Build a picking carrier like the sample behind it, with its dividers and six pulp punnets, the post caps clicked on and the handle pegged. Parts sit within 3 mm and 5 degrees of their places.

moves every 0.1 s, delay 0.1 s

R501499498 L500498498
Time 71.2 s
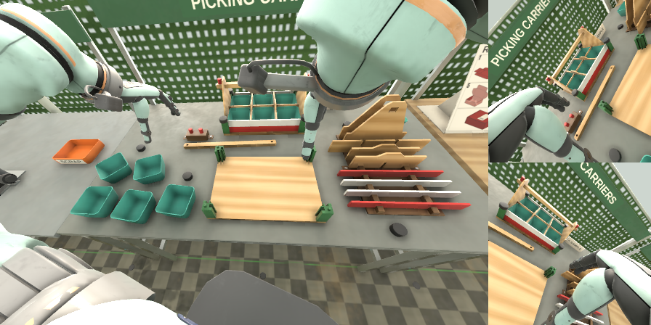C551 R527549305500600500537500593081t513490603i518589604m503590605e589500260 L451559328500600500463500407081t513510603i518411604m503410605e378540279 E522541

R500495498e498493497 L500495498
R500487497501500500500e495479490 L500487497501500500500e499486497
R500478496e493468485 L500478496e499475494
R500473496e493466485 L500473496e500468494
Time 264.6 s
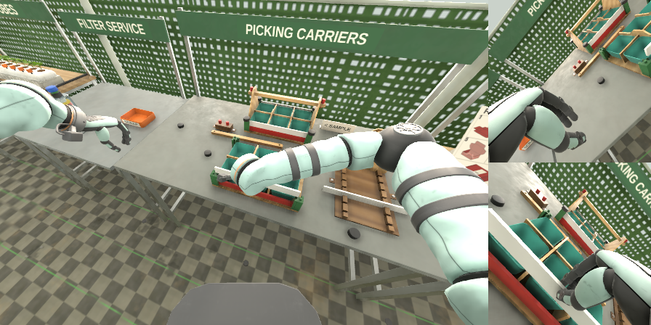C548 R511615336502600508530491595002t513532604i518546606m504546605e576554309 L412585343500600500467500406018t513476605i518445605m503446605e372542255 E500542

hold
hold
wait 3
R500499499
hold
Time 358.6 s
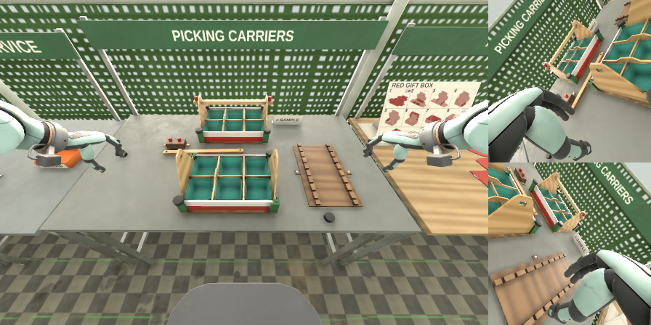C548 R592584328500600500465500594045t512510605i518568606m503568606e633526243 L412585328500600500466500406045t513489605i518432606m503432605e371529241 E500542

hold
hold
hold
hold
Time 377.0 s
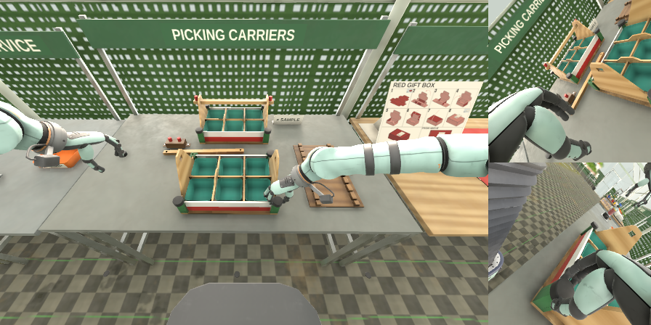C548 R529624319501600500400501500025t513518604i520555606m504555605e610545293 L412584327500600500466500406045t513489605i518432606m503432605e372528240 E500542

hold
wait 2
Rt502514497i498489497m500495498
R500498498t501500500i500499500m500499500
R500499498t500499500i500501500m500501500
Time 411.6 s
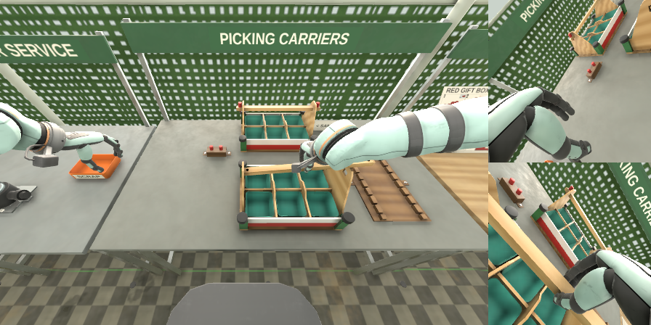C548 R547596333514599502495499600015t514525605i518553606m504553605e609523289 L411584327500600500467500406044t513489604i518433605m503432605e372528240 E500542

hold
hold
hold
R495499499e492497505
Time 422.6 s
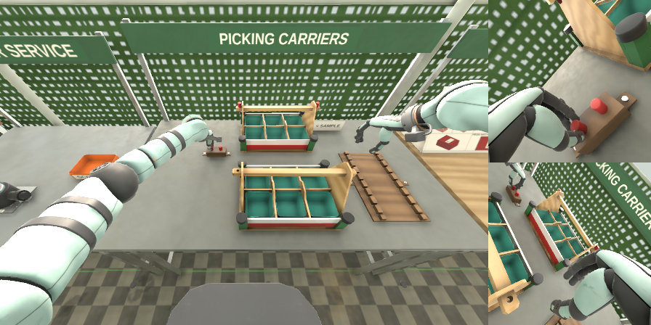C548 R591584344500600500465500594035t513516604i518563605m504563606e630526256 L463633393500600499501499400009t512474604i518450606m504455605e431577303 E500542

Lt502493499i499505499
hold
hold
Lm500501500
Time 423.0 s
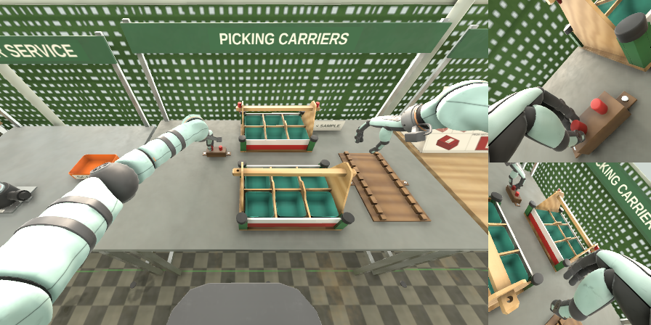C548 R591584344500600500465500594035t513516604i518563605m504563606e630526256 L463633393500600499501499400009t513474605i518449606m504455605e431577303 E500542

hold
Lt501493498i500505498m499500500
hold
hold
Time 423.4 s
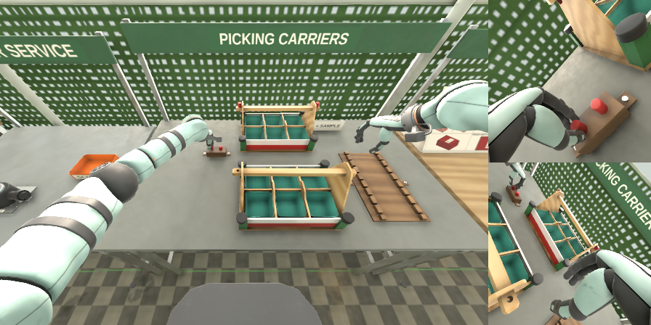C548 R591584344500600500465500594035t513516604i518563605m504563606e630526256 L463633393500600499501499400009t513474605i518449606m503454605e431577303 E500542

hold
hold
L499491498
L499484499
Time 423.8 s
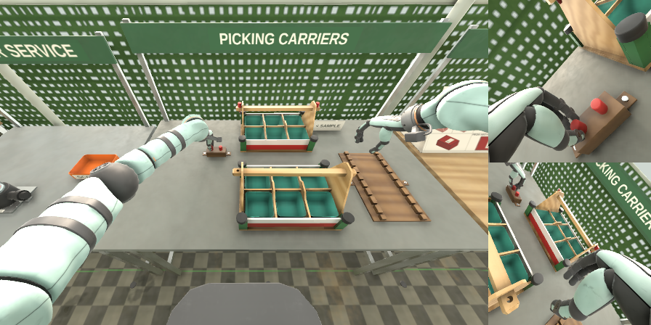C548 R591584344500600500465500594035t513516604i518563605m504563606e630526256 L463632393500600499501499400009t513473605i518449606m503454605e430576303 E500542

L499478499
L499473497e493488503
L501466495500499500500e491484503
L503462492
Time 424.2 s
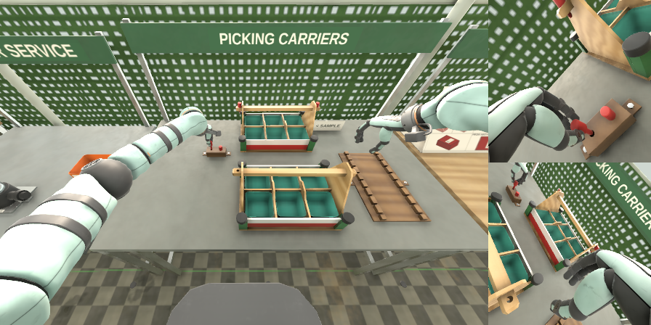C548 R591584344500600500465500594035t513516604i518563605m504563606e630526256 L463622392500600500501500400009t513473605i518449606m503454605e426571304 E500542

L509465480500498500500
L515470468500496499500
L519474462500495499500
L520475460500495499500
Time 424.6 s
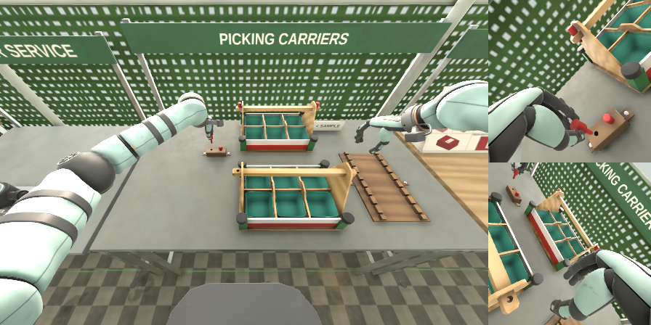C548 R591584344500600500465500594035t513516604i518563605m504563606e630526256 L469608383501600500506500400009t513473605i519449606m503454605e419569303 E500542

L521475460500495500500
L521476460499495500500
R499498499 L521476460499495499500
L521475460500495499500e504484505
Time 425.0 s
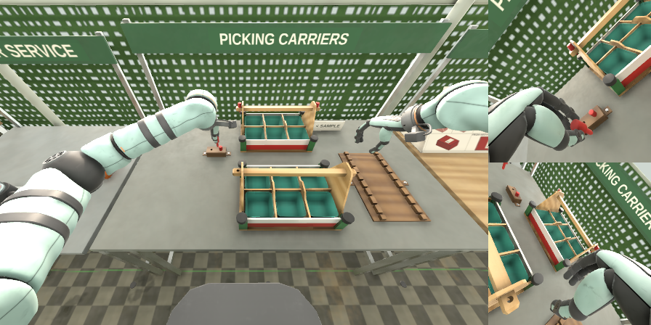C548 R591584344500600500465500594035t513516604i518563605m504563606e630526256 L478597365501600501513501401009t513473605i519449606m503454605e417566303 E500542

L521475459500495499500
L521475459499495499500
L521475460499495500500
L520476461500495500500
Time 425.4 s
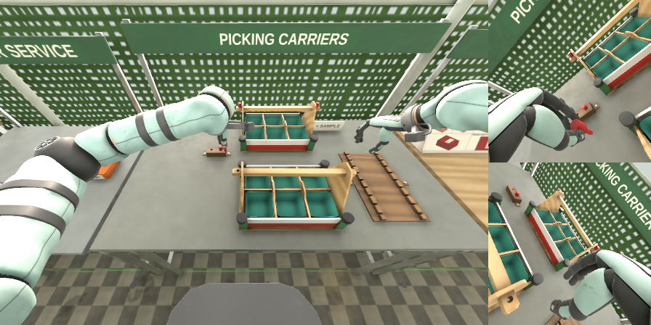C548 R591584344500600500465500594035t513516604i518563605m504563606e630526256 L489585346503600503522502402009t513473605i519449606m503454605e421555306 E500542

L518480465500496499500
L515487472499497499500
L509502481499498500500
L504516490499499500500
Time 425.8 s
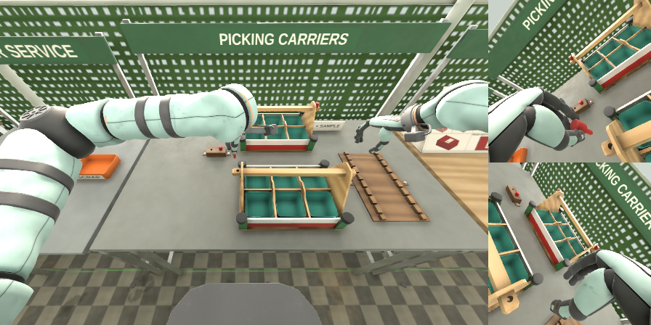C548 R591584344500600500465500594035t513516604i518563605m504563606e630526257 L495580335503600503526503404009t513473605i519449606m503454605e426544308 E500542

L501519496e503517501
L499516498e501518500
L499509499
hold
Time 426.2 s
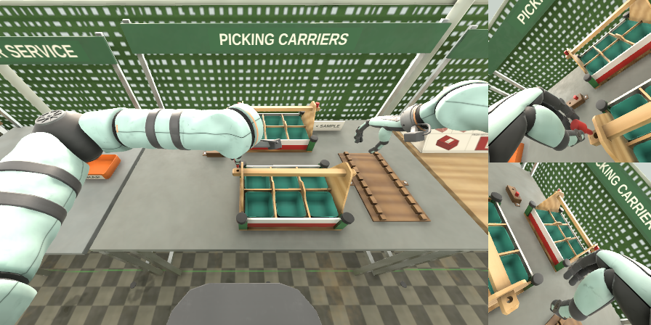C548 R591585344500600500465500594035t513516604i518563605m504563606e630526257 L496589333503600502527502404009t513473605i519449606m503454605e427550308 E500542

hold
hold
L499500499500500501500
L499502500500500503500
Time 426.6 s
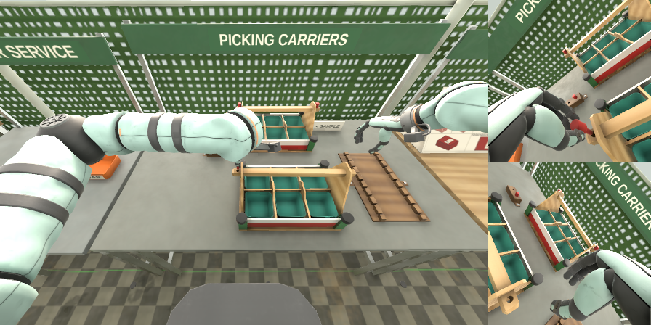C548 R591585344500600500465500594035t513516604i518563605m504563606e630526257 L496589333503600502527502404009t513473605i519449606m503454605e427550308 E500542

L499503500
L499502499
L499501498
L499501498
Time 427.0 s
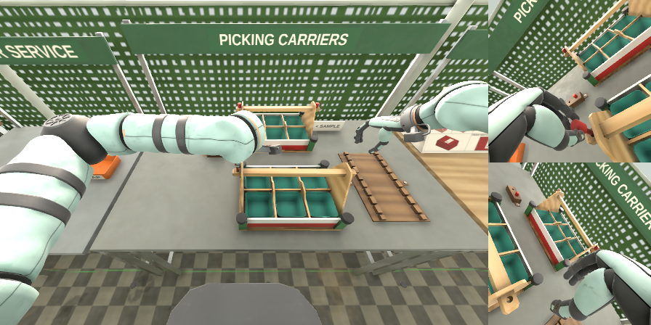C548 R591585344500600500465500594035t513516604i518563605m504563606e630526257 L496591334500600502527502404009t513473605i519449606m503454605e428550308 E500542

L499501499
L499501499
hold
hold
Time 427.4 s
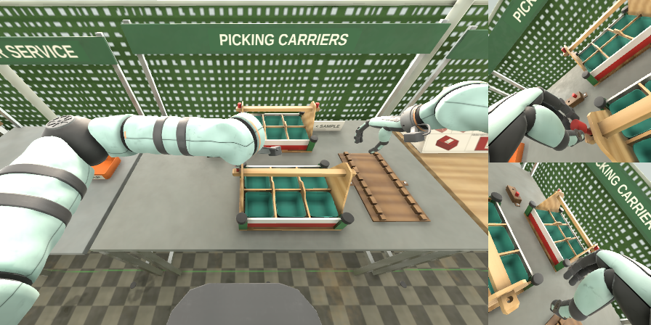C548 R591585344500600500465500594035t513516604i518563605m504563606e630526257 L496592334500600502527502404009t513473604i519449606m503454605e428551308 E500542

Lt500499500i499502499m501503500
Lt500496499i499505499m501501500
Lt501489497i499509497m501503499
Lt502484495i499511496m500503498
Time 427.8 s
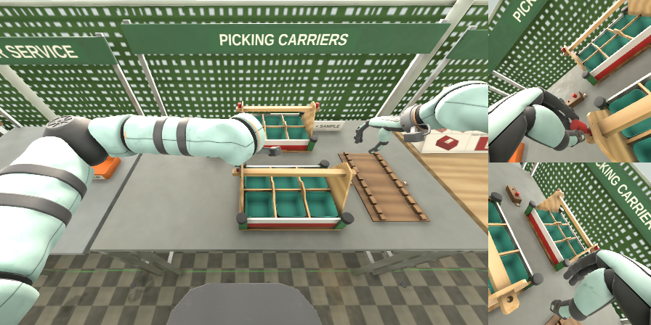C548 R591585344500600500465500594035t513516604i518563605m504563606e630526257 L496592334500600502527502404009t512474605i518449606m503455605e428551308 E500542

L499500499501500500500t501486496i499509497
L499502498
L499502498t502487496i499510497
L499502499t502486495i499512496
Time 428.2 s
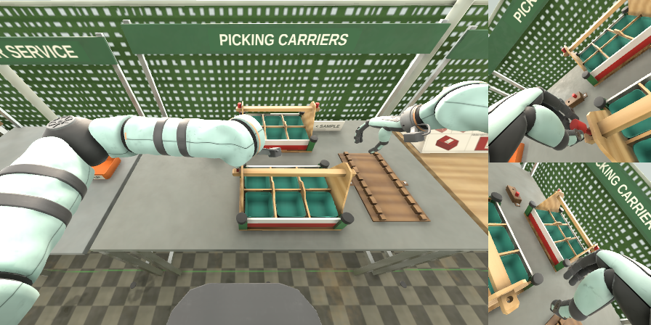C548 R591585344500600500465500594035t513516604i518563605m504563606e630526257 L496592334500600503527503404007t512472604i518449606m503456605e428551308 E500542

L498503500t503484494i499513495
L498503499
L499503499i500514495m501503499
hold
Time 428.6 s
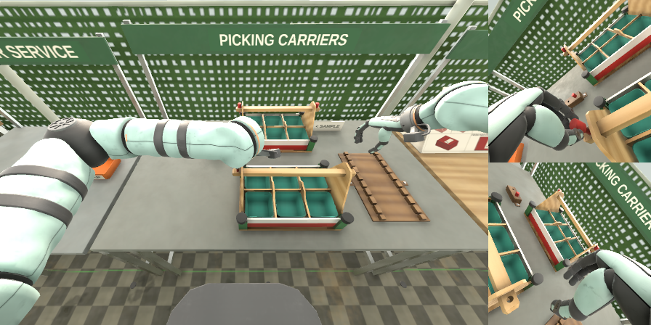C548 R591585344500600500465500594035t513516604i518563605m504563606e630526257 L496593334500600503527503404006t512471604i517448606m503456604e428552308 E500542

L499501499
hold
Lt501489497i498511497m500502499
Lt500496499i499504499m500501500
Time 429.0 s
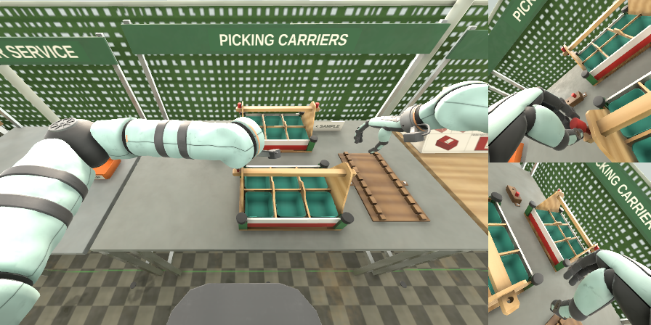C548 R591585344500600500465500594035t513516604i518563605m504563606e630526257 L496593334500600503527503404006t513471604i519448606m504457605e428552308 E500542

Lt500501500i500499500m500499500
Lt500501500m500498500
Lt500502500i500498500m500497500
Lt501502500i500498500m500497500
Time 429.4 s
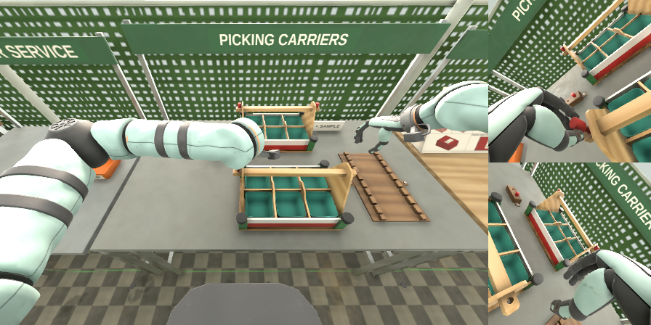C548 R591585344500600500465500594035t513516604i518563605m504563606e630526257 L496594334500600503527503404010t512473604i519446606m504455605e428552308 E500542

Lt501506500i500495499m500492500
Lt501507500i499496499m500489500
Lt500505500
Lt500501500i499499500m500494501
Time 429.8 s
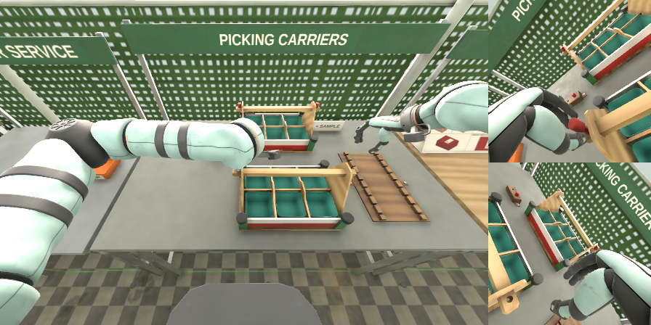C548 R591585344500600500465500594035t513516604i518563605m504563606e630526257 L496594334500600503527503404023t513479604i519442605m504445605e428552308 E500542

Li499500500
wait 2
Li500501500
L499498499
L499495499
L499491499
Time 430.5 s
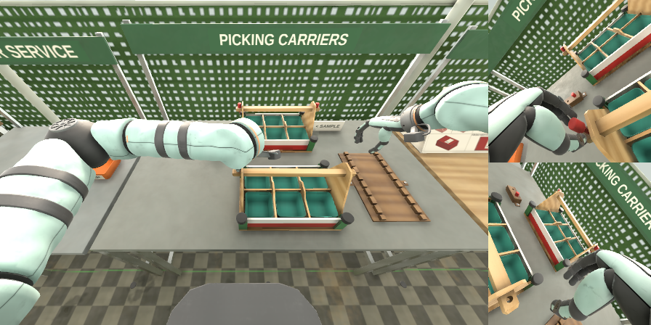C548 R591585344500600500465500594035t513516604i518563605m504563606e630526257 L496593334500600503527503404023t513479604i518442605m504443605e428552308 E500542

L499488498
L499486498
L499487499
L499489499
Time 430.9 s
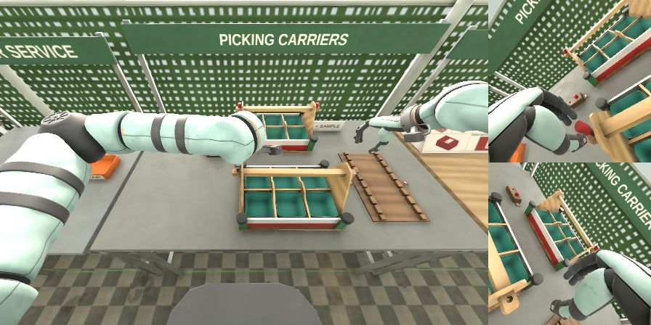C548 R591585344500600500465500594035t513516604i518563605m504563606e630526257 L496589333500600503527503404023t513479604i518443605m504443605e428547308 E500542

L499493499
hold
hold
L500500499t500498500i500503500m500503500
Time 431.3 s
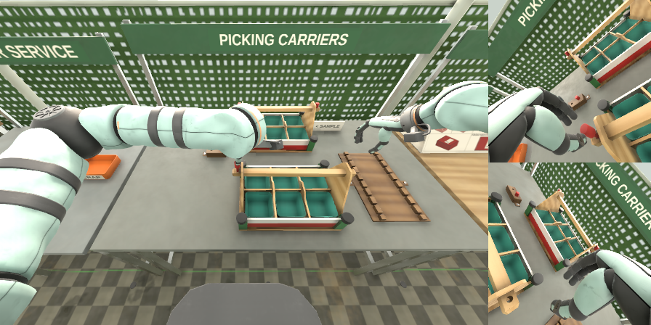C548 R591585344500600500465500594035t513516604i518563605m504563606e630526257 L496587334500600503527503404023t513479604i518443605m504443605e428546308 E500542

L501501499499500499500t500496500i500505500m500505500
L501501499498500499500i500505500m500505500e502508501
L501501499498500500500t500496501i500506500m500506500
Li500506500m500506500
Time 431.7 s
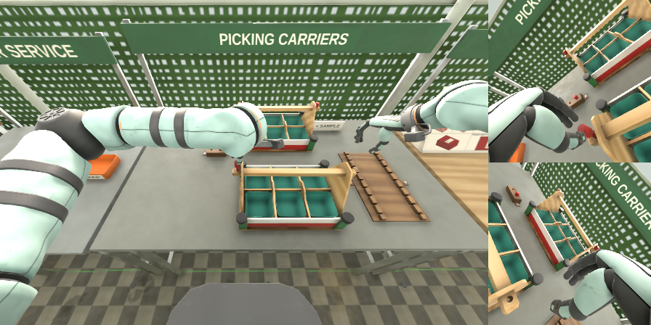C548 R591584344500600500465500594035t513516604i518563605m504563606e630526256 L497587333501600501527500404014t513475604i518448606m504448606e428548308 E500542

Lt500496500i500506500m500506500
Lt500494500i500506500m500506500
Lt500494500i500506500m500506500
Lt500494500i500505500
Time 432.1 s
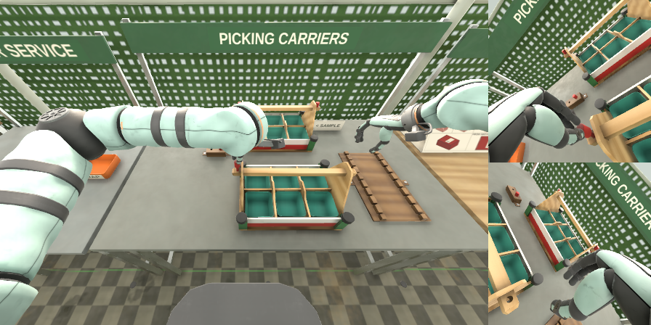C548 R591584344500600500465500594035t513516604i518563605m504563606e630526256 L497587333501600501527500404002t513470605i518455606m504455606e429547308 E500542

Lt500494499
L499500499t500494498i499505498m500503499
L499502499t501483493i499512495m500506497
L499504499t502480491i498514494m500507496
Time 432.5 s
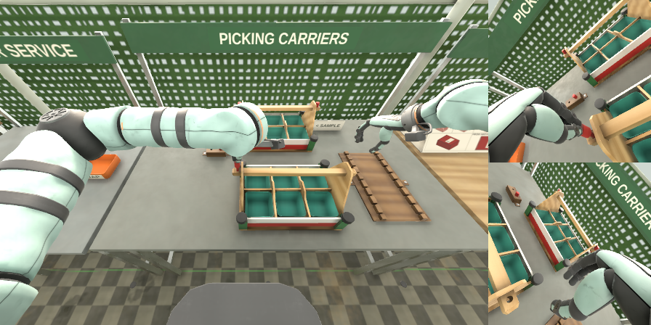C548 R591584344500600500465500594035t513516604i518563605m504563606e630526256 L497588333501600501527500404000t513465604i519458605m504459605e428548308 E500542

L499505498t501489496i498508497m500503498
L499506498t501500500i497500500m500499500
L499507498t502497499i498502499m501500500
L499508499499500500500t504484492i498512494m501505497
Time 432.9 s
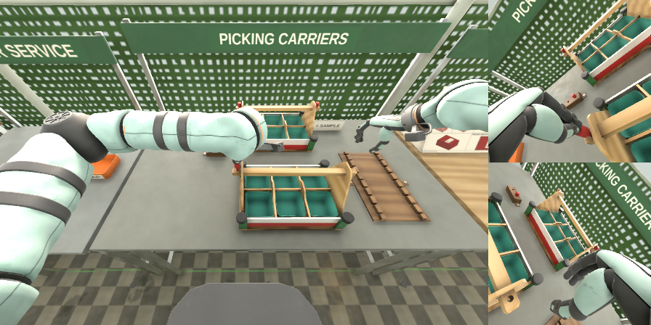C548 R591584344500600500465500594035t513516604i518563605m504563606e630526257 L497590334501600501527501404000t511463603i518459605m503459605e428550309 E500542

L498507499t506469481i497522487m501511494
L498505499t506468480m501511493
L499503499t507471481
Lm501510494
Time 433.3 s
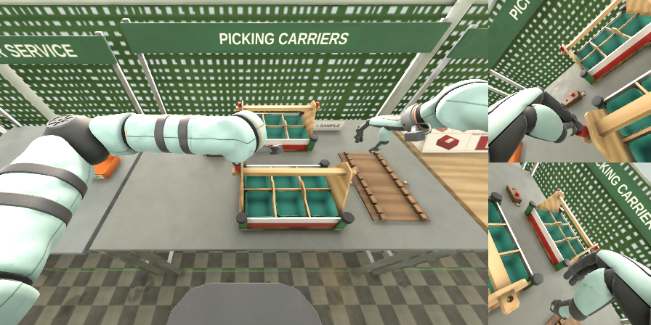C548 R591584344500600500465500594035t513516604i518563605m504563606e630526257 L497592333501600500527500404000t511459602i517463604m503460604e428551309 E500542

Lt507472482
hold
L499503499
L499505499
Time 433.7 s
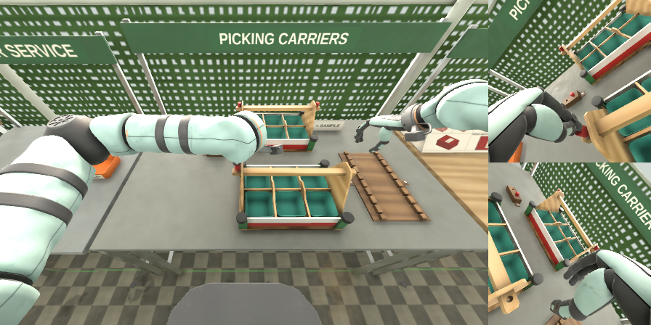C548 R591584344500600500465500594035t513516604i518563605m504563606e630526257 L497592333501600500527500404000t511459602i518463604m504460604e428551309 E500542

L499507499
L499508499
L499508499
L499507499
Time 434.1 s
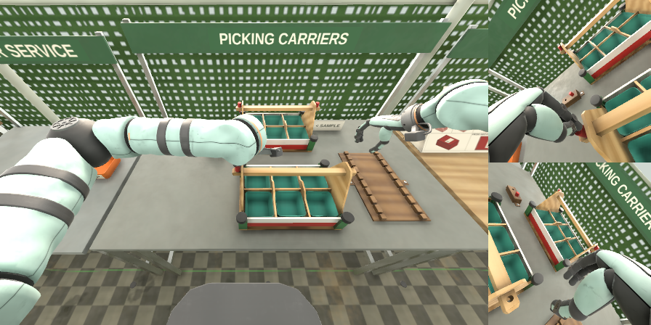C548 R591584344500600500465500594035t513516604i518563605m504563606e630526257 L497594334501600500527500404000t511459602i518463604m504460604e428553309 E500542

hold
hold
L499500498
L499495498e500500500
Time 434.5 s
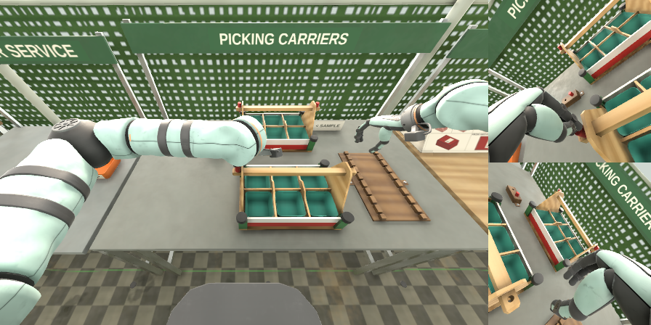C548 R591584344500600500465500594035t513516604i518563605m504563606e630526257 L497594334501600500527500404000t511459602i518463604m504460604e429552309 E500542

L499491499
L499488498
hold
L499496498
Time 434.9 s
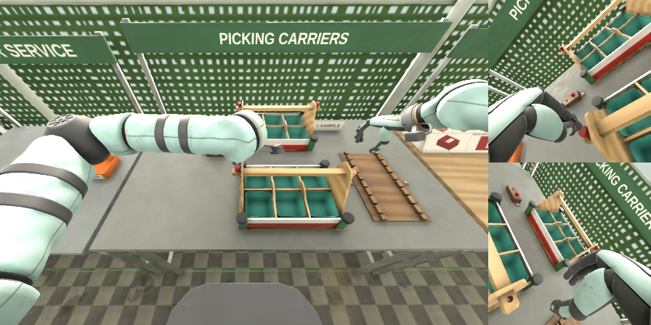C548 R591584344500600500465500594035t513516604i518563605m504563606e630526256 L497591333501600500527500404000t511459602i518463604m504460604e428550308 E500542

hold
hold
Lt506475484i498517490m501509495
Lt504482489i499512494m500506497
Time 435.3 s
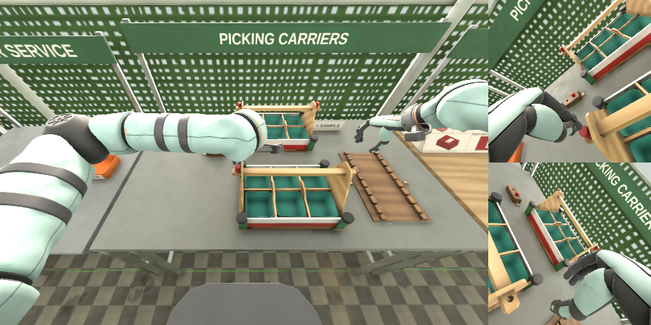C548 R591584344500600500465500594035t513516604i518563605m504563606e630526256 L497591333501600500527500404000t511459602i518463604m503460604e429550308 E500542

L499496499t502489494i500507497m500504499
L499491499t501497498i501502499m501501500
L499488499t500505501i501497501m501498501
L499488499t499505501m500499501
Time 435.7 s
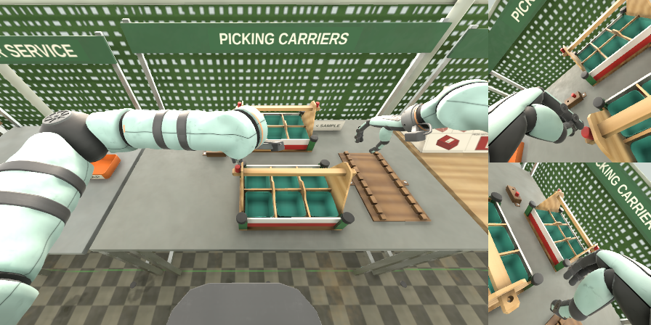C548 R591584344500600500465500594035t513516604i518563605m504563606e630526256 L497588333501600500527500404000t512459601i520462604m503459605e429548308 E500542

L499490499t499503501
Lt499502500
Lt499502500i501499500
hold
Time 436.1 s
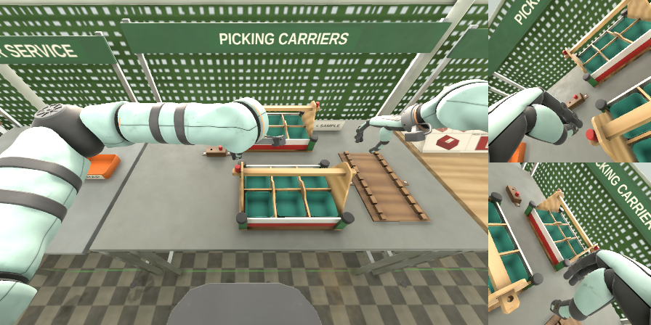C548 R591584344500600500465500594035t513516604i518563605m504563606e630526256 L498586333501600500527500404000t511460601i519460605m502459605e429546308 E500542

Lt499503500
B499500497
B497499487
B495499472
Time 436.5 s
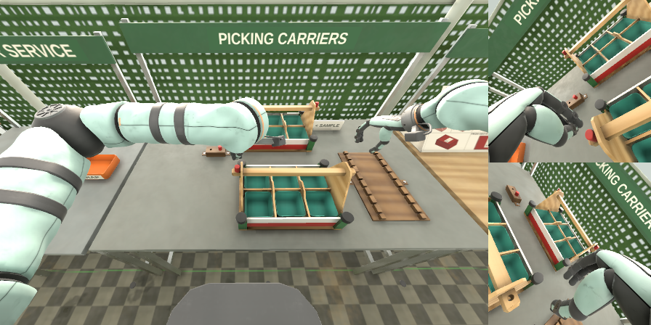C548 R591584343500600500465500594035t513516604i518563605m504563606e630525256 L498586333501600500527499404000t511461601i520460604m502460605e429546308 E500542

L500498497i501498501 B493498458
B490497447
Lm500499500 B488497439
B487497433
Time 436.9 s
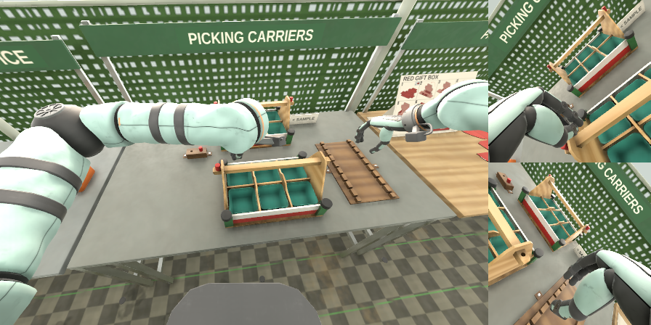C548 R591584343500600500465500594035t513516604i518563605m504563606e630525256 L497586333501600500527500404000t511461601i521458605m502460605e429545308 E500542

B486497429
Li499501500 B486497429
B487497433
Lt498501501 B489497440
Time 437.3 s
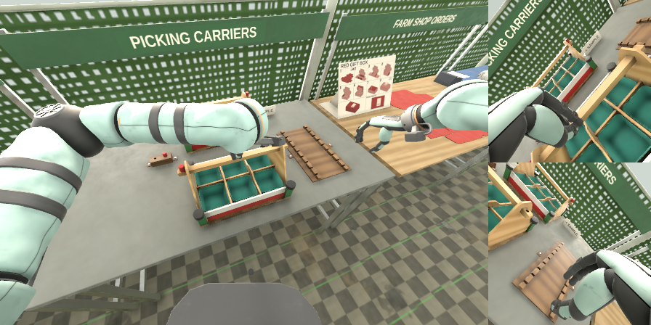C548 R591584344500600500465500594035t513516604i518563605m504563606e630526257 L497586333501600500527500404000t511461601i521458605m503459605e428546309 E500542

B491497449
B492498460
B495499474
B498499488
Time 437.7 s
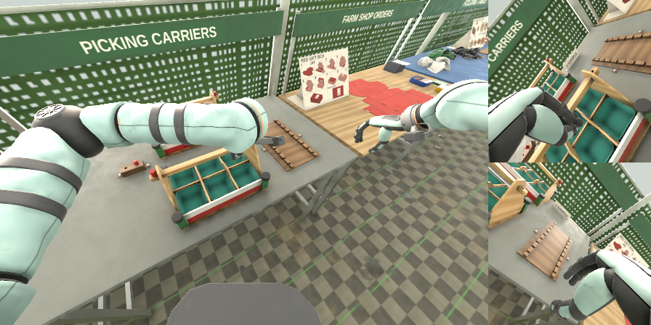C548 R591584344500600500465500594035t513516604i518563605m504563606e629526257 L497586334501600500527500404000t511461601i520458605m502459605e428546309 E500542

hold
hold
Li499502499
hold
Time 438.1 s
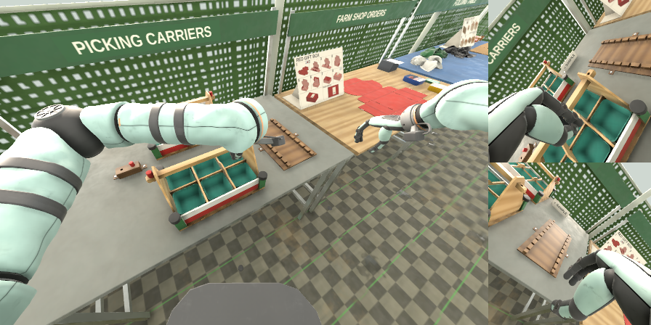C548 R591584344500600500465500594035t513516604i518563605m504563606e630526256 L497586333501600500527500404000t511461601i520459605m502459605e429546308 E500542

hold
L491499500t498502500i499500500m500499500
L481501504500501500500t498509501i500495502m500493501
L468503509500502500500t498518502i500485502m500486501
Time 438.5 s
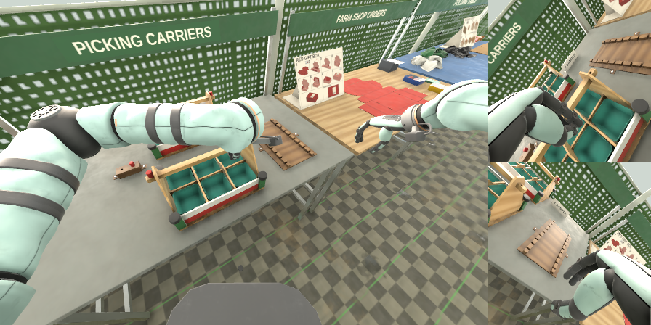C548 R591584344500600500465500594035t513516604i518563605m504563606e629526257 L493586334501600500526500403000t511462601i520457606m502458605e424547308 E500542

L456505513500503499500t498521501i501482501m499482501e459524486
L450507514500504499500t500515501i500484501m501486500e455527480
L449508514500503500500t501508501i499492499e458524477
L450508513500503500500t502503501e462520475
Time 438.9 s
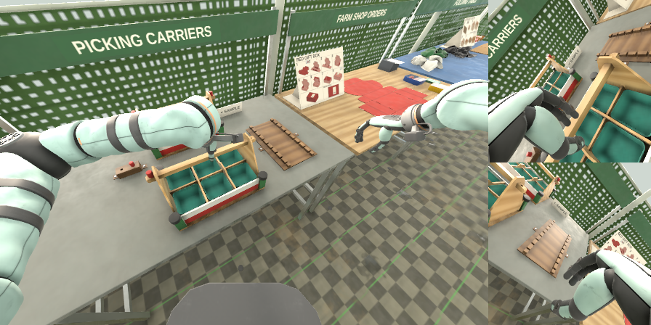C548 R591584344500600500465500594035t513516604i518563605m504563606e630526256 L473590341502600500521499402030t509482603i520440607m503440606e406557299 E500542

L451510513500503500500e464518473
L451511514500503500500e468515472
L450512514500503500500t501499501i499500500
L450513514500503500500
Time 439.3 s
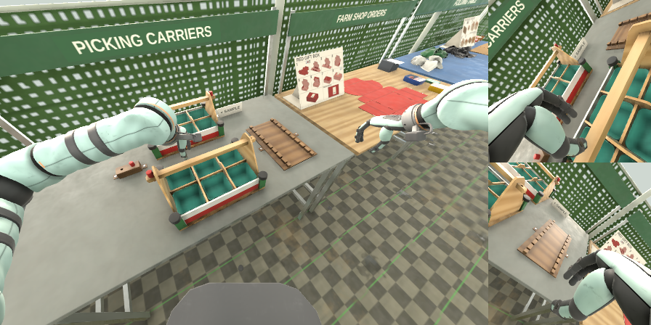C548 R591584344500600500465500594035t513516604i518563605m504563606e630526256 L451595347502600499516499401031t511483604i519439606m503439606e390563286 E500542

L451513514501503501500
L451514514501503501500t502499500i499500499
L452516513500503500500
L453517513500503500500t501500500
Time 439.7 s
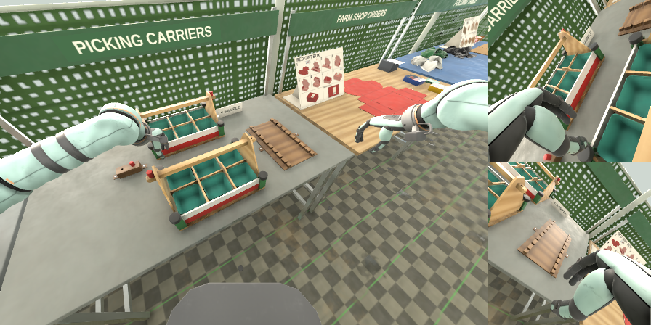C548 R591584344500600500465500594035t513516604i518563605m504563606e630526256 L429602354502600499512499401030t512482604i518440605m503439606e382565275 E500542

L453517514500503500500
L453518514500503500500
L453520513501503500500
L454521513501503500500
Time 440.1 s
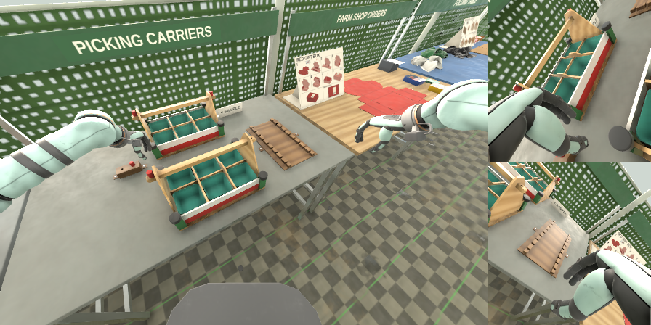C548 R591584344500600500465500594035t513516604i518563605m504563606e630526256 L408611360502600499507498400030t513482605i517440605m503439606e379567269 E500542

L455521512500503500500
L457521512500503500500
L460520512501503501500
L471516509501502501500
